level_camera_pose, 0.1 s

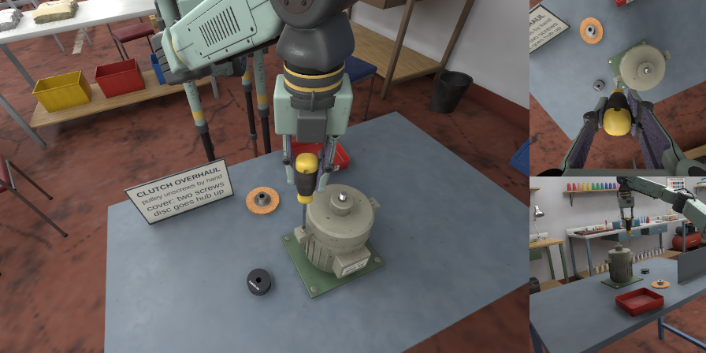R 41 295 271, 0 100 0, 99 0 -11, 31. Base. Camera 628, -6 74 67, 100 8 0
R510574318500600500599500489031 B500500500

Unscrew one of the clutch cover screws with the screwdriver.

R510574318500600500582500443022
